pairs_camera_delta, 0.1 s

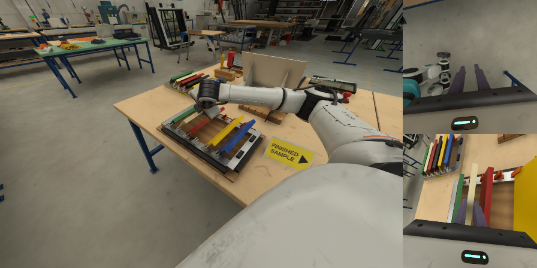R 6 -114 659, -6 5 100, 63 78 0, 17. L -470 245 206, 0 73 68, -74 -46 50, 29. Base. Head -34 43. Camera 487, 0 -73 -68

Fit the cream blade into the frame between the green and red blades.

R: position x=-1 y=+2 z=+7 rotation rx=-0.5 ry=-0.9 rz=+0.2 grip=-17 | L: position x=+0 y=+0 z=+0 | base forward=+0 left=+0 turn_left=+0.0 | head pan=+0.1 tilt=+0.0
